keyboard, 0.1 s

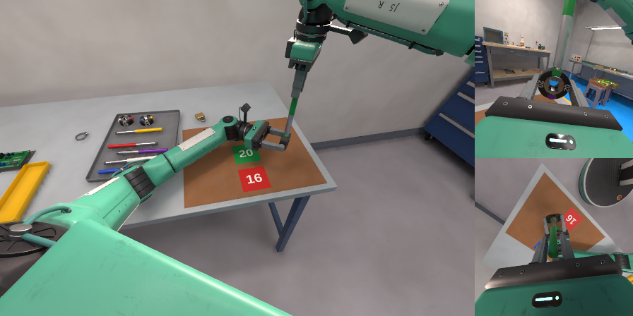R 156 261 481, 0 100 1, -45 0 -89, 26. L 154 447 485, 88 -11 -46, -46 1 -89, 59. Camera 580, 0 74 68, 100 0 0

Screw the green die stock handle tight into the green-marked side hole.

R> q12 L> x10
